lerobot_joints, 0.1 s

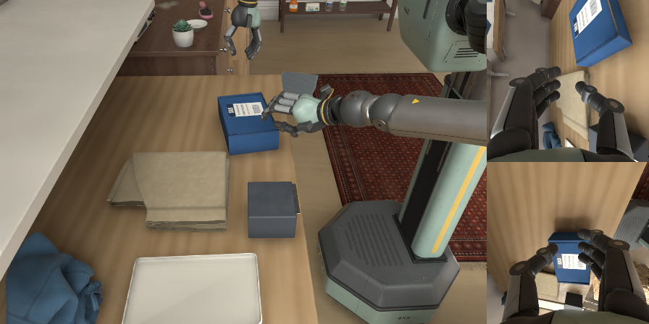R joints 121 34 -123 101 -65 14 -34, 594 -191 199, 14 2 -99, -98 -15 -14, 32, tips 0 -25 145, 23 24 147, 0 24 147, -23 24 147. L joints 64 84 -91 136 -5 -17 87, 521 190 184, 68 -58 -45, -48 10 -87, 23, tips 0 21 145, 23 -20 147, 0 -20 147, -23 -20 147. Torso joints 727. Base. Camera 621 1012 721, -2 -77 -64, -100 3 -1
{"right_j1.pos": 120.7, "right_j2.pos": 34.2, "right_j3.pos": -123.5, "right_j4.pos": 101.0, "right_j5.pos": -64.5, "right_j6.pos": 14.4, "right_j7.pos": -33.7, "right_grip.pos": 25, "right_thumb_x.pos": 0.0, "right_thumb_y.pos": -25.2, "right_thumb_z.pos": 145.2, "right_index_x.pos": 23.0, "right_index_y.pos": 24.1, "right_index_z.pos": 147.1, "right_middle_x.pos": 0.0, "right_middle_y.pos": 24.3, "right_middle_z.pos": 146.9, "right_ring_x.pos": -23.0, "right_ring_y.pos": 24.1, "right_ring_z.pos": 147.0, "left_j1.pos": 63.8, "left_j2.pos": 83.6, "left_j3.pos": -90.6, "left_j4.pos": 135.9, "left_j5.pos": -5.0, "left_j6.pos": -17.1, "left_j7.pos": 87.3, "left_grip.pos": 19, "left_thumb_x.pos": 0.0, "left_thumb_y.pos": 21.3, "left_thumb_z.pos": 144.8, "left_index_x.pos": 23.0, "left_index_y.pos": -19.7, "left_index_z.pos": 146.7, "left_middle_x.pos": 0.0, "left_middle_y.pos": -19.7, "left_middle_z.pos": 146.8, "left_ring_x.pos": -23.0, "left_ring_y.pos": -19.6, "left_ring_z.pos": 146.9, "t1.pos": 726.8, "forward.pos": 0.0, "left.pos": 0.0, "turn_left.pos": 0.0}

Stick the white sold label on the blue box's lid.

{"right_j1.pos": 120.7, "right_j2.pos": 34.1, "right_j3.pos": -123.6, "right_j4.pos": 100.6, "right_j5.pos": -64.8, "right_j6.pos": 14.7, "right_j7.pos": -34.1, "right_grip.pos": 32, "right_thumb_x.pos": 0.0, "right_thumb_y.pos": -29.5, "right_thumb_z.pos": 145.2, "right_index_x.pos": 23.0, "right_index_y.pos": 27.5, "right_index_z.pos": 147.0, "right_middle_x.pos": 0.0, "right_middle_y.pos": 27.6, "right_middle_z.pos": 146.9, "right_ring_x.pos": -23.0, "right_ring_y.pos": 27.4, "right_ring_z.pos": 147.0, "left_j1.pos": 63.8, "left_j2.pos": 83.6, "left_j3.pos": -90.7, "left_j4.pos": 135.8, "left_j5.pos": -4.9, "left_j6.pos": -17.0, "left_j7.pos": 87.2, "left_grip.pos": 19, "left_thumb_x.pos": 0.0, "left_thumb_y.pos": 21.4, "left_thumb_z.pos": 144.7, "left_index_x.pos": 23.0, "left_index_y.pos": -19.9, "left_index_z.pos": 146.7, "left_middle_x.pos": 0.0, "left_middle_y.pos": -19.8, "left_middle_z.pos": 146.7, "left_ring_x.pos": -23.0, "left_ring_y.pos": -19.7, "left_ring_z.pos": 146.9, "t1.pos": 726.8, "forward.pos": -0.1, "left.pos": 0.0, "turn_left.pos": 0.0}
